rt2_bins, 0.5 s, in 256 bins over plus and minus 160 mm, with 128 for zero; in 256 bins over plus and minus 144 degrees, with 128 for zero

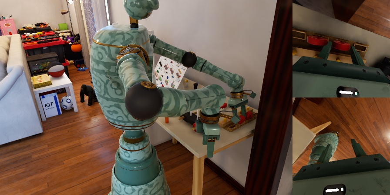R 320 -368 180, 0 1 -100, 0 -100 -1, 62. L 601 60 44, 15 -20 -97, -82 -57 0, 59. Base. Camera 145 -1036 711, -5 90 -43, 100 3 -6

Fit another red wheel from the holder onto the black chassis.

0 128 128 128 128 128 128 112 130 127 120 128 128 128 118 128 128 128
